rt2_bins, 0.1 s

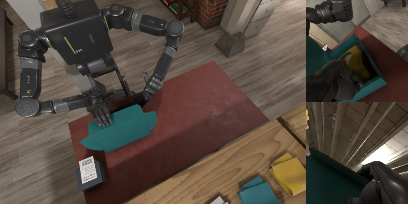R 517 -18 260, 97 14 -21, 21 0 98, 45, tips 15 19 124, 21 78 125, 4 79 126, -12 79 122, -26 76 110. L 405 153 79, 1 0 -100, -1 100 0, 0, tips 13 -47 122, 22 -47 124, 4 -49 124, -13 -50 122, -28 -52 110. Base. Camera 853 83 932, -45 16 -88, 42 91 -5

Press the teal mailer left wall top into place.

0 129 128 127 129 130 128 174 128 128 128 128 128 128 128 127 128 128 127 127 128 128 128 128 128 128 128 128 128 255 128 128 128 128 126 128 128 128 128 128 125 128 128 126 128 128 128 128
